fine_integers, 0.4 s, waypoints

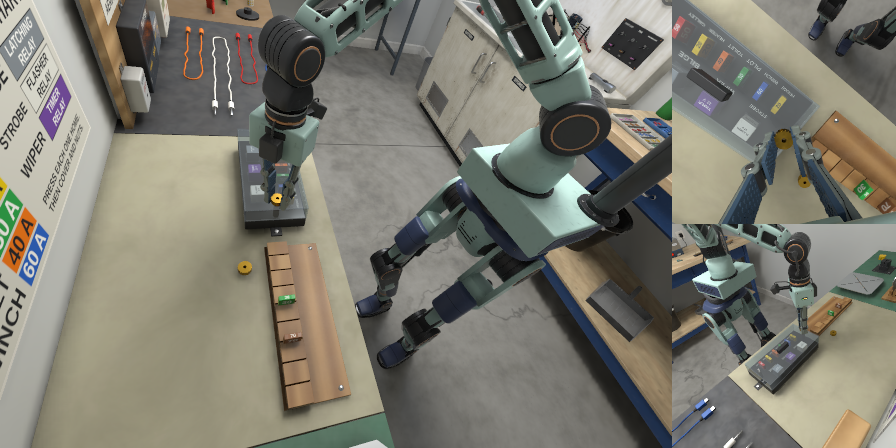R 566 -117 972, 0 0 -100, -69 72 0, 22. Base. Camera 722 289 1445, -40 -50 -77, -90 38 21
56631,-11650,97174,11690,-29121,-44,2235,0,0,0

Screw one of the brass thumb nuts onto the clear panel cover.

56482,-11505,96968,255,-31323,39,0,-11,6,2
